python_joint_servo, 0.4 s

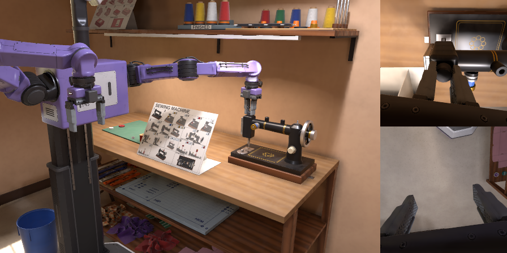R joints 151 58 49 129 -28 -101 89, 368 -210 1153, 0 0 -100, 0 100 0, 94. L joints 99 10 -81 58 110 -104 -134, 508 620 1057, 0 0 -100, 98 -18 0, 26. Torso joints 824. Base. Camera 1246 -769 1445, -60 74 -29, 78 63 1
right.servo_j([2.641, 1.018, 0.853, 2.256, -0.481, -1.771, 1.562])
right.gripper.move(0.094)
left.servo_j([1.732, 0.169, -1.420, 1.010, 1.912, -1.821, -2.341])
left.gripper.move(0.026)
torso.move(0.824)
base.move(0.000, 0.000, 0.000)

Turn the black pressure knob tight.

right.servo_j([2.642, 1.019, 0.852, 2.256, -0.480, -1.773, 1.561])
left.servo_j([1.725, 0.165, -1.430, 1.013, 1.927, -1.828, -2.618])
left.gripper.move(0.000)
